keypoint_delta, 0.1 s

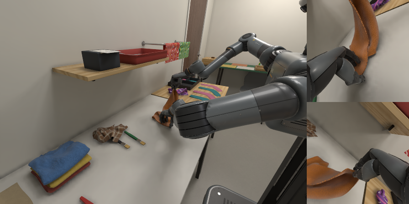R 159 341 958, -20 98 9, -89 -22 39, 0, tips 19 36 124, 24 54 126, 6 52 125, -13 48 121. L 107 518 752, -4 100 8, 44 9 -89, 41, tips 17 -18 124, 26 -76 124, 6 -76 125, -15 -76 121. Base. Camera 1317, 1 43 90, 100 -2 0

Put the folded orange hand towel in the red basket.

R500500500496499501504501498t505543475i498470485m500487493r500500500 L500504499499500504503501496t500500500i500500500r500499500 B500500500
